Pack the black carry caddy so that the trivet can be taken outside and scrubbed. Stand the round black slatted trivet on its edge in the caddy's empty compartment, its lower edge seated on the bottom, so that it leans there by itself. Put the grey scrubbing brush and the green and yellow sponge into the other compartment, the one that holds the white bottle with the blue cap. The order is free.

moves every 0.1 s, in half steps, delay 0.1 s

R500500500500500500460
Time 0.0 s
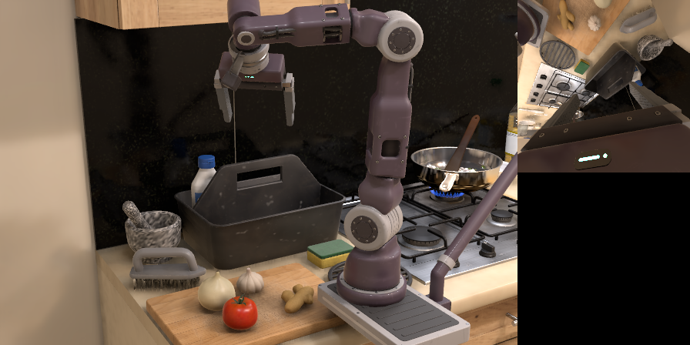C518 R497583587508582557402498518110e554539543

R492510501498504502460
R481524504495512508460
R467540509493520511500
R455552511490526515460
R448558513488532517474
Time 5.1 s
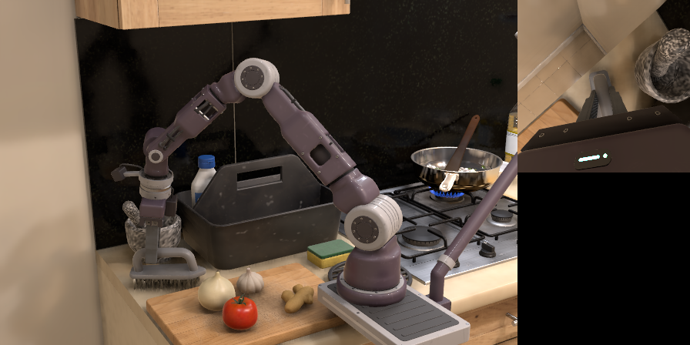C518 R439662601488599512499488599026e497561578

R511414495506496505500
R521402494511492507500
R531394493515490508500
R538396498517490510500
R547402509519490508500
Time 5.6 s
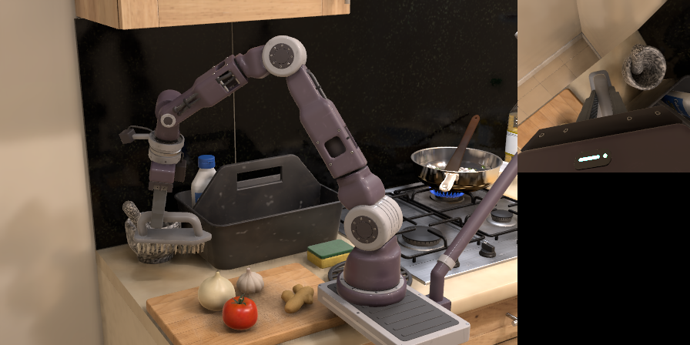C518 R444638600481596519494479598026e509550571

R558406524521490508500
R564418541523488506500
R571428556525488507500
R573438566527490507500
R573446572528490505500
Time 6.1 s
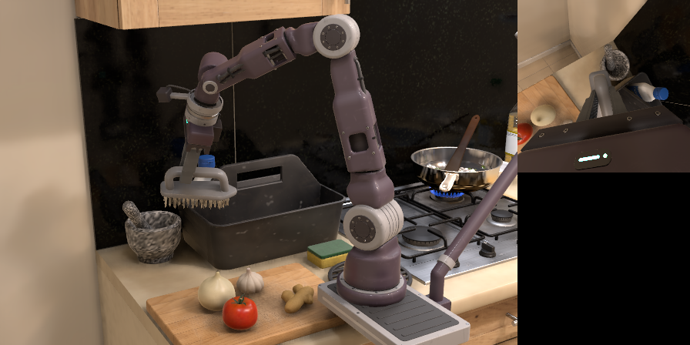C518 R459617609471589536487459590026e531540560

R572454578528490503500
R572458584528492503500
R571460588528494503500
R567464588526494501500
R560470583524496499500
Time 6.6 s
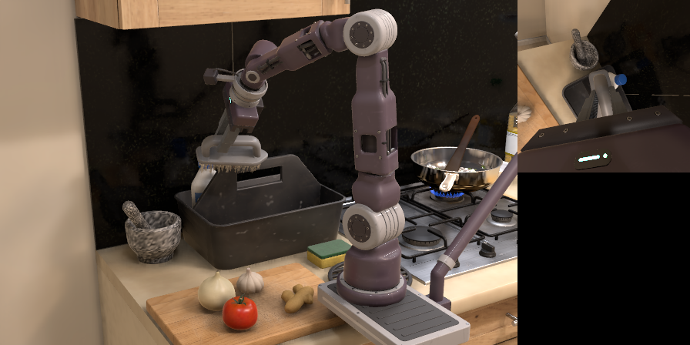C518 R478606629464577552482439577026e544538552

R551476574520496498500
R536484556516498498500
R524490539510500499500
R512494523506500499500
R505496511
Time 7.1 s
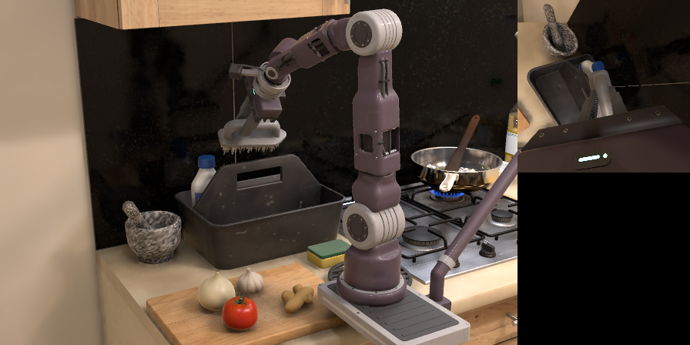C518 R487601644463570561479429568026e546538552

R504498504
hold
hold
hold
R511498525506500497500
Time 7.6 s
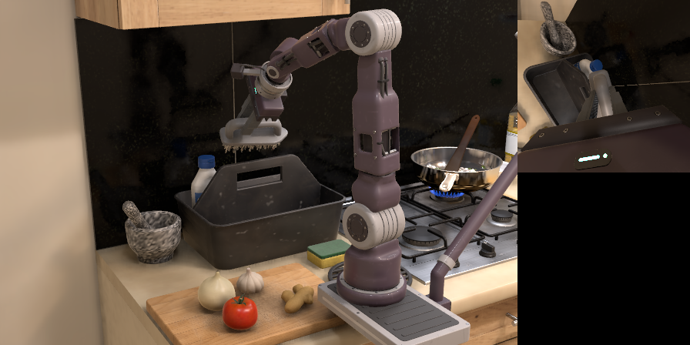C518 R488601645463569562479429567026e546538553

R523500553509498493500
R528508581509498489500
R524520597506498485500
R514546598496500477500
R503566587487500472500
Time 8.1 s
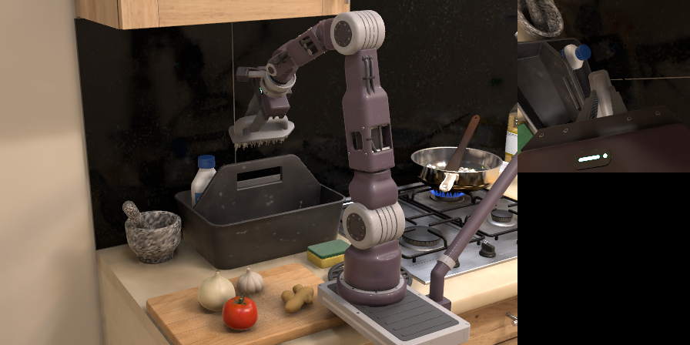C518 R493604662468570564471429564026e540539562

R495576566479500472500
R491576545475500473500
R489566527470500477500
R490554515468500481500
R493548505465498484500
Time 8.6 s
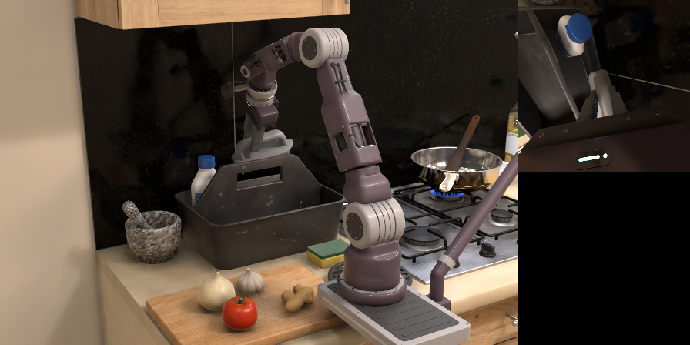C518 R491622675487588546457453577026e528549587

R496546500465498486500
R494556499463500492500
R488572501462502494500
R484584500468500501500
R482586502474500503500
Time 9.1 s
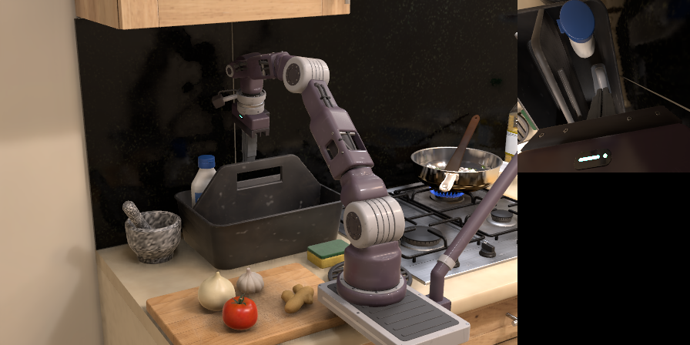C518 R489637675495599515454484587000e521566607

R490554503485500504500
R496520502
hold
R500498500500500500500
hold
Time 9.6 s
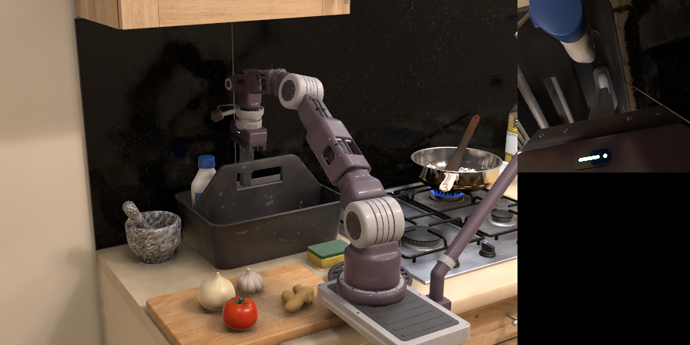C518 R487646675493600506454491588000e519576614

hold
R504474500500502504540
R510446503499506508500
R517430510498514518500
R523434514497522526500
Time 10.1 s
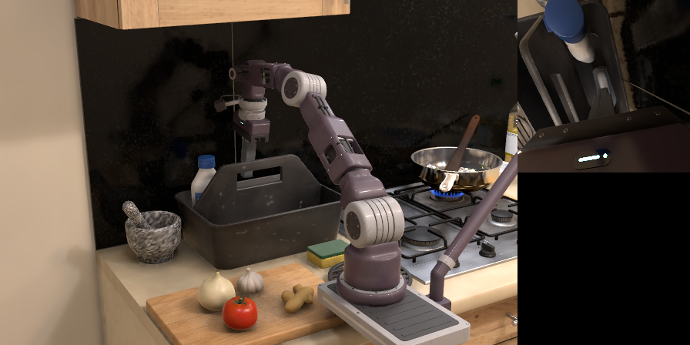C518 R489637676487599506459489590004e522574614

R531434515495526530500
R539434512493526531500
R548438505491526529500
R555446498489526527500
R566456487485526525500
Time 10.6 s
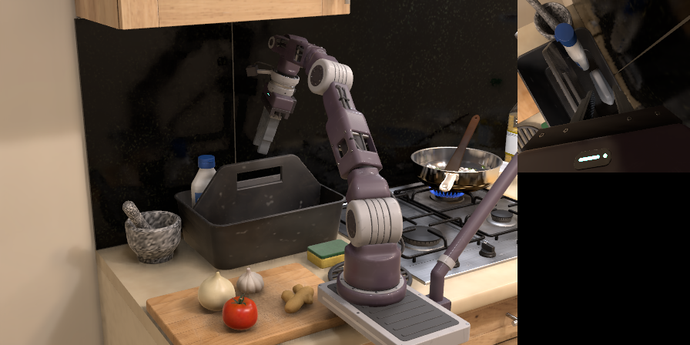C518 R498623678465594506482486597040e534569614

R577468478481528524500
R586486467480528520500
R595500456476528516500
R594516448473528509500
R592530443471528505500
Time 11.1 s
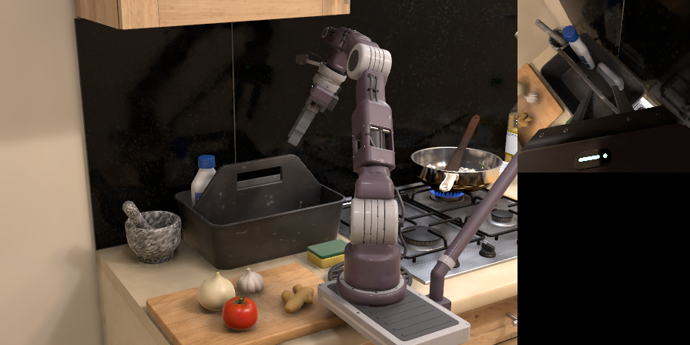C518 R519618670450587502508502600040e552561608

R587540439470526501500
R581546436468526499500
R578552432466524496500
R574556429466522494500
R574560425466522494500
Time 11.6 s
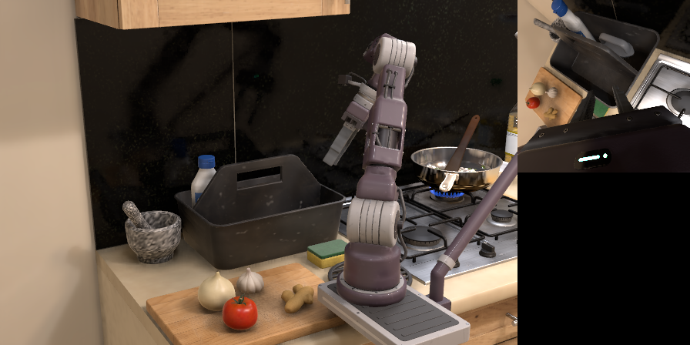C518 R540629654448585492531528591040e564557601

R572558425466522494500
R575560421466524494500e522506500
R572558423468522495500e516508504
R571558421470522495500e515512510
R569560421468524495500e514518516
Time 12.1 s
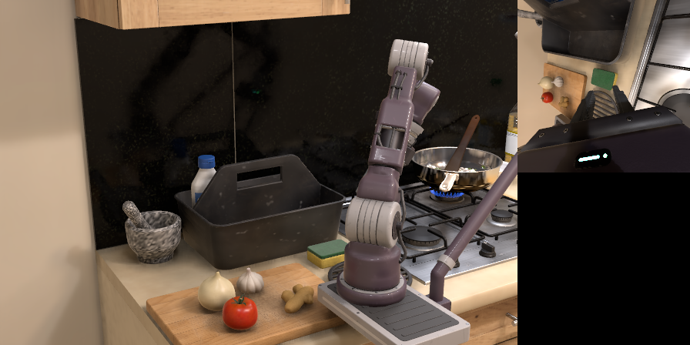C518 R558643635447582480550549572040e570557599

R564560422470524495500e514524524
R563562422470524495500e519530526
R554558427472522495500e517534530
R543552438474518495500e517534528
R529540455480514496500e514526522
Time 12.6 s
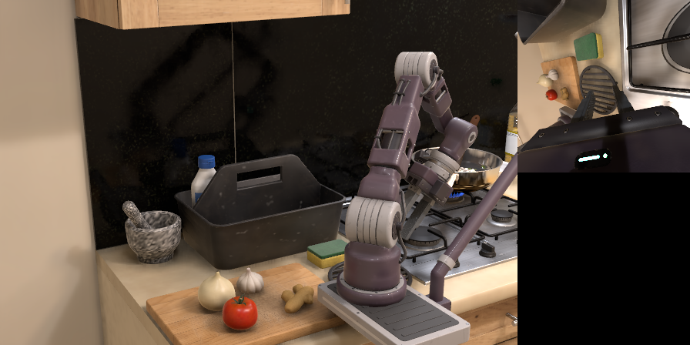C518 R573658616443578473564562545040e575563604

R519528472488508495500
R510516483492504497500
R505506492e495506510
Re489504511
hold
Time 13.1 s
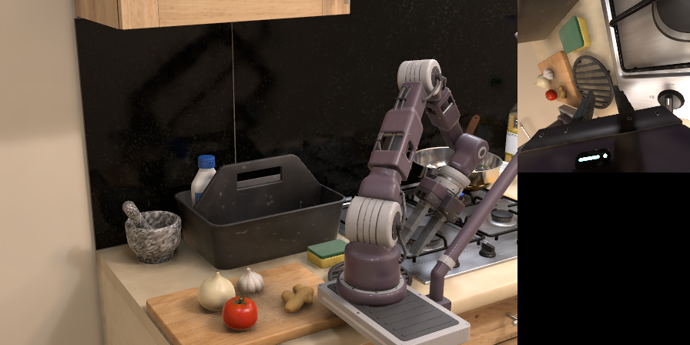C518 R576663611443576470567565536040e578568608

R500502500
hold
hold
hold
R499512492
R496524485
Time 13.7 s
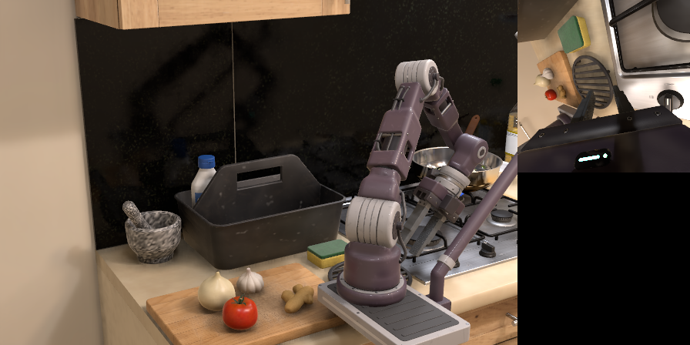C518 R576663611443576470567565536040e577568609

R490528485
R485526488
R483524490
R483522492
R487518493
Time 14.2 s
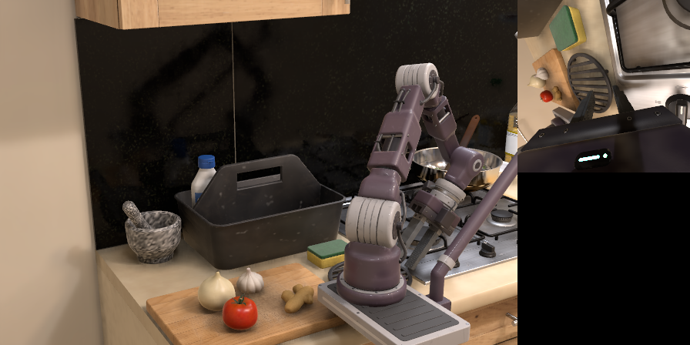C518 R573670607443576470567565536040e577570610

R490514495
R489512493
R485512492
R481512490498500502500
R477512488
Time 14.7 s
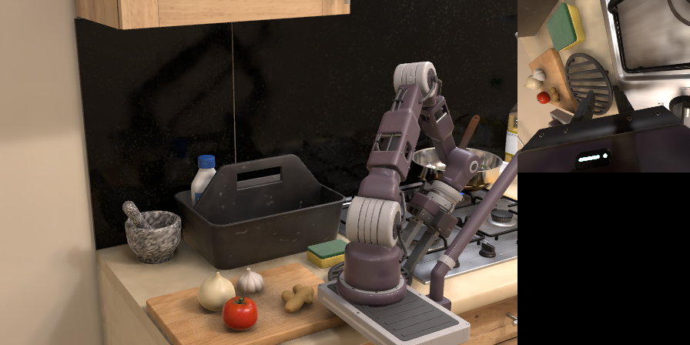C518 R572671607445578471569563537040e576569610

R471512485
R471510485
hold
R491502493
R496490500
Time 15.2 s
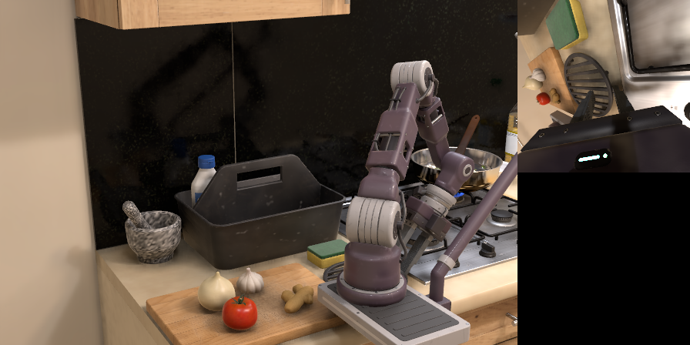C518 R569672605444578470569563537041e575569610

R494484501
R492476503
R489468505e483484492
R485458504e477478488
R483454506
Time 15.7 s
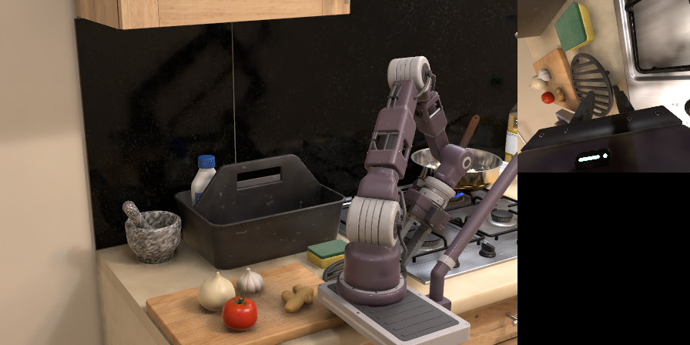C518 R568667606444577470568563536041e573567609

R481452506
R479452504
R476456501
R470462499
R466468494
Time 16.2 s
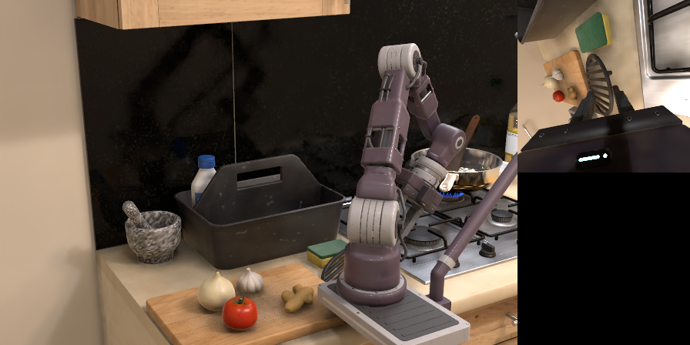C518 R563656607444577470568564536041e567559603

R463474492
R463480486
R465484484
R469488485
R473492487
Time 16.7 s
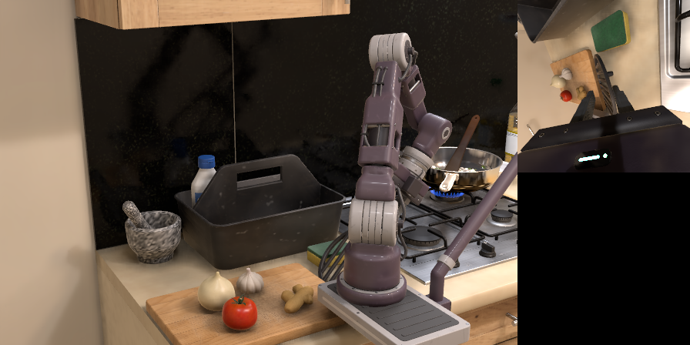C518 R554650604444577470568564536040e561553597

R481496490
R487498493
hold
hold
hold
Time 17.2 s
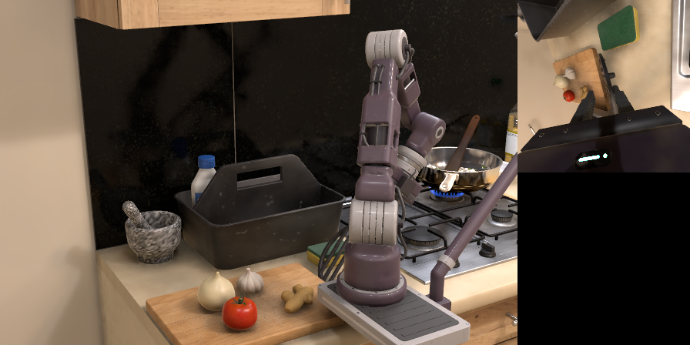C518 R551649603444577470568564536040e559551595

R500500500500500500460
hold
hold
hold
hold
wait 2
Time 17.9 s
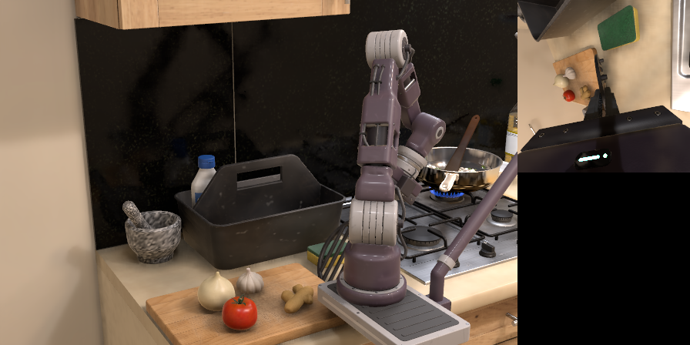C518 R551649603443577470568564536007e559552595

hold
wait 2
R503472508502498500500
R504446521506496499500
R499434526517488496500
R489436527525482495500
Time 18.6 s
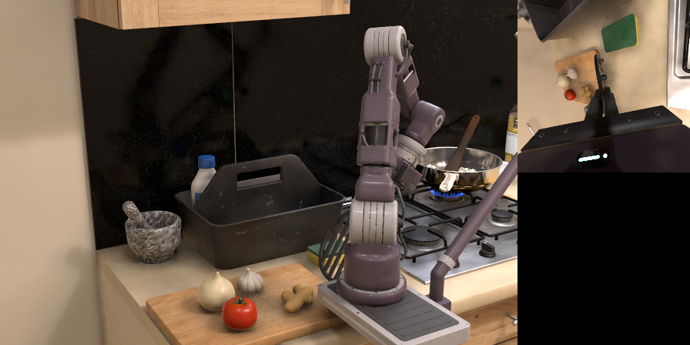C518 R551643605446579471568561540007e558549592

R481440524529478493500
R475442524531476493500
R473446523531476493500
R471448525531476493500
R471450525531476491500
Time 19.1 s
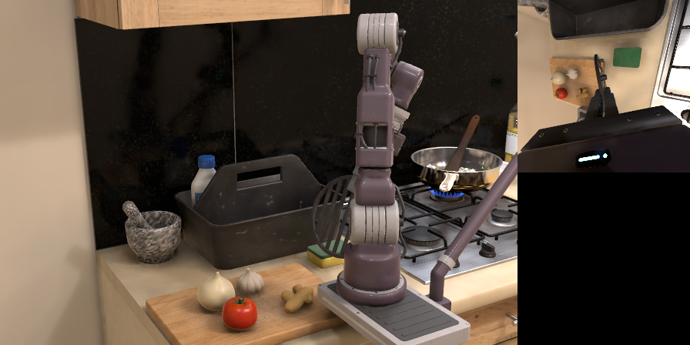C518 R546628612458589484561541568007e551541574

R469450523531478491500
R467450523531478493500
R465452523531476493500
R465454523529476491500
R463454524531476491500
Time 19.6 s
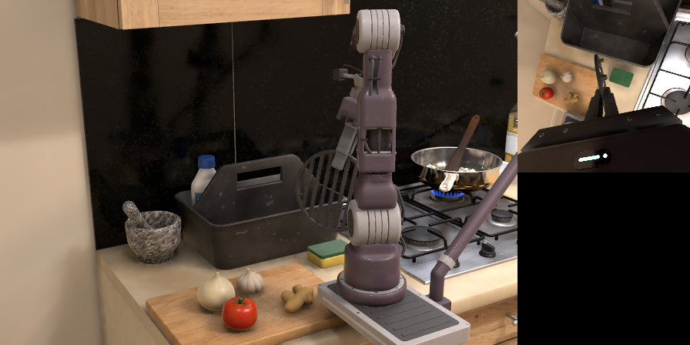C518 R538616618469595502547513587007e548538558

R463458526531476493500
R461460526529476493500
R463468524525478493500
R467476523523480492500
R474484517517484496500
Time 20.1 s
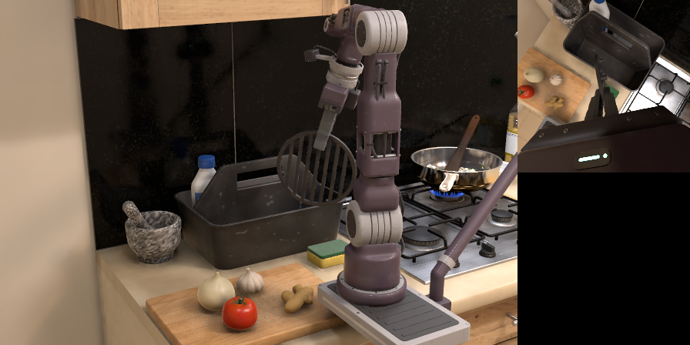C518 R529607624475595520528487595007e548538549

R483488512512488497500
R491492507
hold
hold
R500498500502500500500
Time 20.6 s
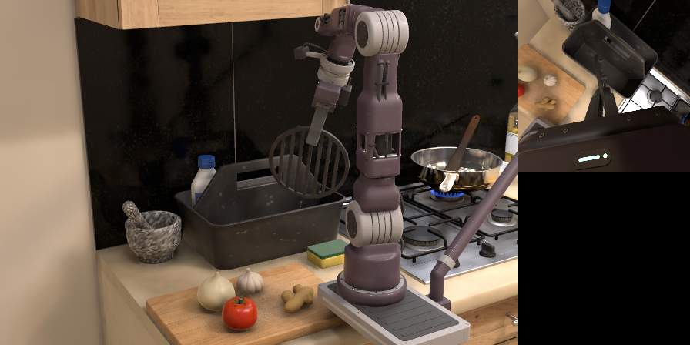C518 R525606627475594525521480596007e548538548

hold
R500496498
hold
R493500507504496500500
R478506520508488497500
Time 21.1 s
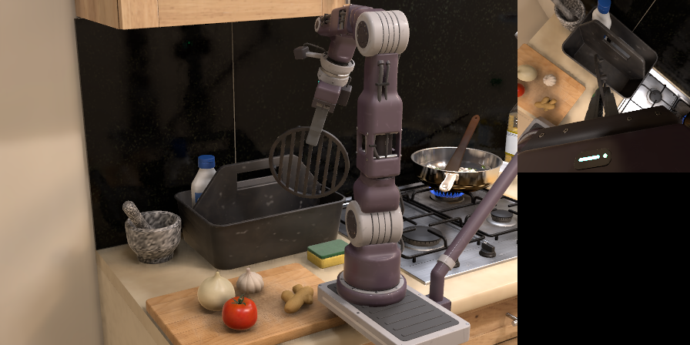C518 R525606627475593526521479596007e548538548

R462518532511480491500
R449532541513472487500
R445546544507468487500
R446558539500466484500
R452564535492466481500
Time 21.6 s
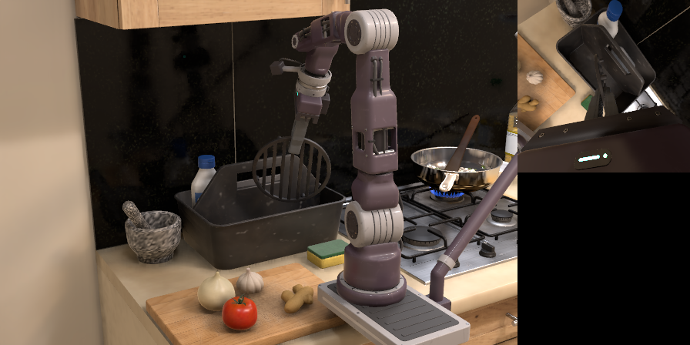C518 R514614636479594527497471596007e545538557

R459564528486470480500
R465560526480472480500
R467554525478474482500
R469548523478474482500
R474542521478476484500
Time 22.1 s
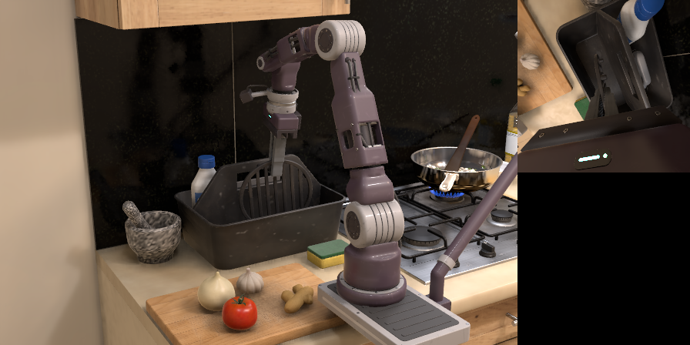C518 R505630643492599507469491595007e535545581

R476534520480478484500
R480526518481480486500
R487524513487486491500
R493528505
R500524502498498498500
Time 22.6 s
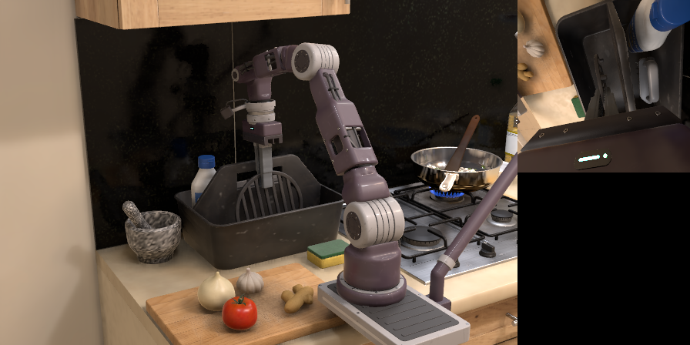C518 R500639647505599490453511588007e525558599

hold
hold
R502502498500500500500
hold
hold
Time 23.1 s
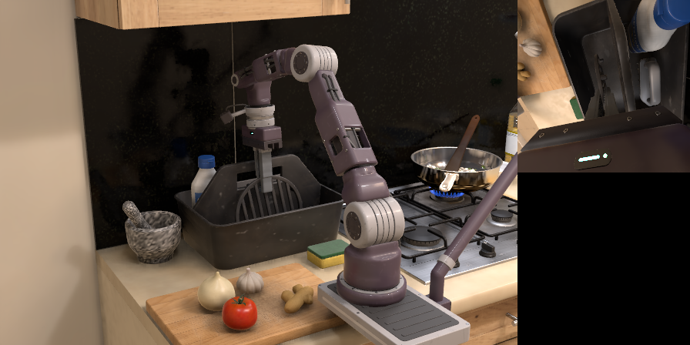C518 R500641647505599490453511587007e524559600

R500496500500500500500
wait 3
R500500500500500500514
R500500500500500500509
hold
hold
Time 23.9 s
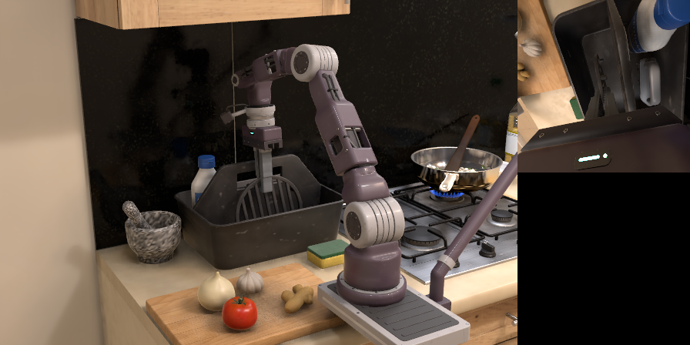C518 R500641647505599490453511587009e525559600

hold
hold
R500486502498500498500
R498470502
R498460504
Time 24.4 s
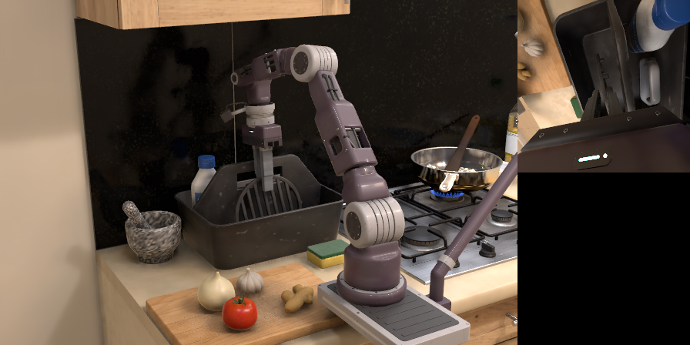C518 R500639647506599489453512587016e524559601

R500458504502500500500
R506460499506500499500
R515464490511498495500
R533478471517496492500
R551498455523494488500
